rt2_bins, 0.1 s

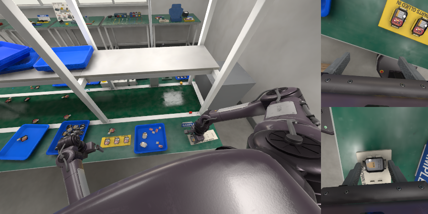R 303 -364 26, -1 0 -100, 99 -14 -1, 60. L 420 321 107, 0 0 -100, 0 -100 0, 110. Base. Camera 123 -27 825, 55 -21 -81, -35 -94 0

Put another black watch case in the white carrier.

0 129 130 142 128 127 119 102 128 128 128 128 128 128 0 128 128 128
